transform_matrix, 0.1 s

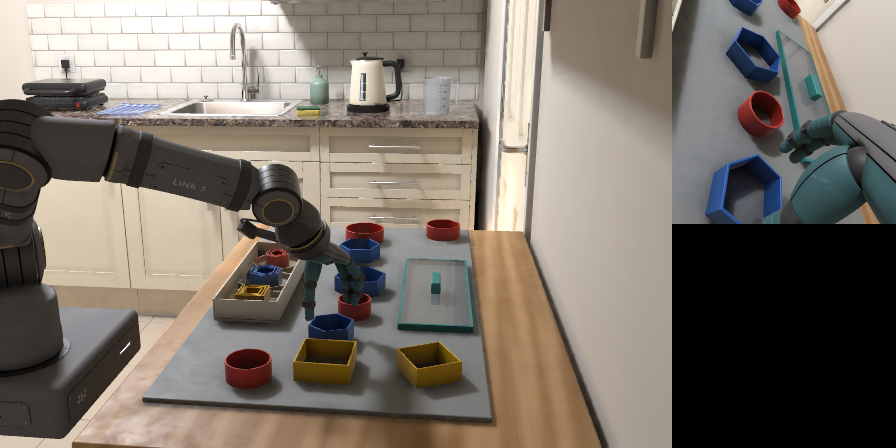R 525 58 64, 0 0 -100, 62 78 0, 69, tips 13 -2 105, 18 80 105, 4 80 105. Base. Camera 668 -943 487, -13 95 -28, 99 13 -1
matrix: -0.785 0.620 0.001 0.525 0.620 0.785 0.003 0.058 0.001 0.003 -1.000 0.064; gripper: 0.069; thumb: 0.013 -0.002 0.105; index: 0.018 0.080 0.105; middle: 0.004 0.080 0.105
base: 0.000 0.000 0.000

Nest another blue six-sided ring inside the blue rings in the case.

matrix: -0.785 0.619 0.001 0.525 0.619 0.785 0.003 0.058 0.002 0.003 -1.000 0.046; index: 0.018 0.079 0.105
